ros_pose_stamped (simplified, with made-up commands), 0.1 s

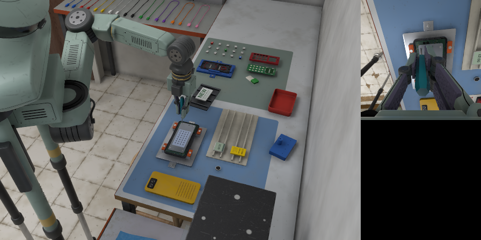R 573 127 101, 0 0 -100, 81 -58 0, 12. Base. Camera 402 -781 926, 13 72 -69, 98 -19 -1
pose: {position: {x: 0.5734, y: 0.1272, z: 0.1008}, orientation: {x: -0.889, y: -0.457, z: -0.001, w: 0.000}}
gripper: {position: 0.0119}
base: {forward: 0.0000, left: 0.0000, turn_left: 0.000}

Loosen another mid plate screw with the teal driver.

pose: {position: {x: 0.5734, y: 0.1272, z: 0.0998}, orientation: {x: -0.761, y: -0.649, z: -0.001, w: 0.000}}
gripper: {position: 0.0003}
base: {forward: -0.0002, left: 0.0001, turn_left: 0.000}
